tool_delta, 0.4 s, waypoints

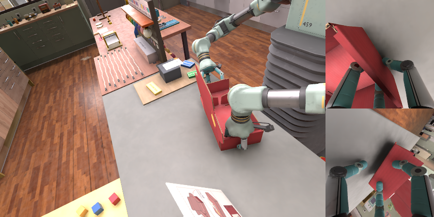R 125 600 734, 10 58 -81, 7 -81 -58, 65, tips 0 -41 146, 36 20 146, -35 19 146. L 153 630 405, 0 100 0, 11 0 -99, 3, tips 0 14 145, 6 -5 143, -4 -5 143. Base. Camera 650, -16 68 72, 97 23 0

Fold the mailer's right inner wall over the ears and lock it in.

R499534519465499500502i500501500m499504500 L500499501500500500526t500471480i472518474m529519472 B500500500
